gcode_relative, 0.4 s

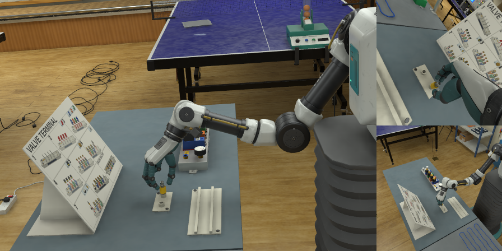R 591 -181 50, 0 0 -100, 87 50 0, 28, tips 15 25 124, 23 68 125, 6 68 125, -10 40 65, -22 39 59. Base. Camera 367 1267 795, 8 -93 -36, -99 -6 -9

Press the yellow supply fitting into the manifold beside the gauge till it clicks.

G91 G1 X0.0 Y0.4 Z-9.9 A0.0 B0.0 C0.0 S32.3
